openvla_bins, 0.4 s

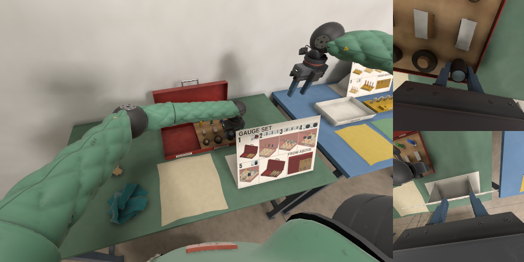R 418 -161 682, 1 65 76, 97 -19 15, 51. L 201 27 962, 0 65 76, 97 -19 16, 37. Base. Head -14 49. Camera 794, 0 -65 -76

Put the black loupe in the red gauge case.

128 128 128 128 128 128 117 128 131 131 128 128 128 76 128 128 128 128 128
